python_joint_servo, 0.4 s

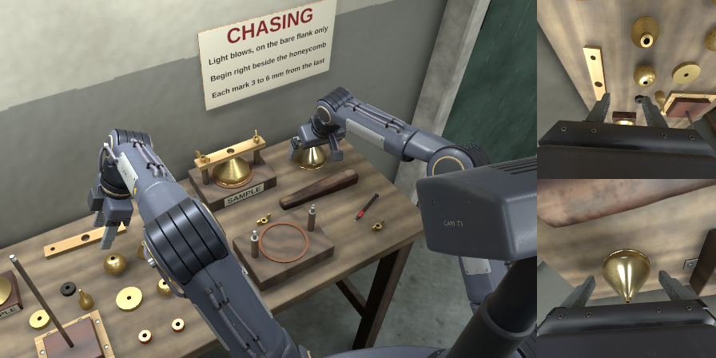R joints -23 58 7 48 -32 62 21, 673 30 38, 38 9 -92, -23 97 0, 110. L joints 13 19 -12 77 -42 76 94, 420 539 90, -14 42 -90, -95 -31 0, 55. Torso joints 280. Base. Camera -223 281 869, 69 -10 -72, -14 -99 1
right.servo_j([-0.404, 1.015, 0.127, 0.844, -0.560, 1.089, 0.374])
right.gripper.move(0.110)
left.servo_j([0.224, 0.324, -0.204, 1.351, -0.734, 1.333, 1.633])
left.gripper.move(0.055)
torso.move(0.280)
base.move(0.000, 0.000, 0.000)

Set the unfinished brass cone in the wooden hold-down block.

right.servo_j([-0.395, 1.050, 0.123, 0.830, -0.562, 1.063, 0.371])
